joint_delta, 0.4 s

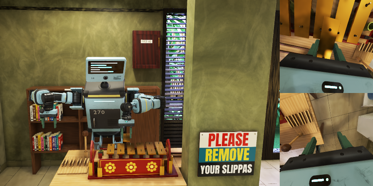R joints 138 64 -102 104 -80 95 -140, 480 -368 1013, 0 0 -100, 0 -100 0, 70. L joints 121 40 -92 104 81 -84 63, 549 179 950, 24 0 -97, -2 -100 0, 46. Torso joints 403. Base. Camera 2189 156 1538, -98 7 -17, 7 100 1

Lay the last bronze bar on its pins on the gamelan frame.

R501501501501501501500500 L504323509314505494494488 B500500500
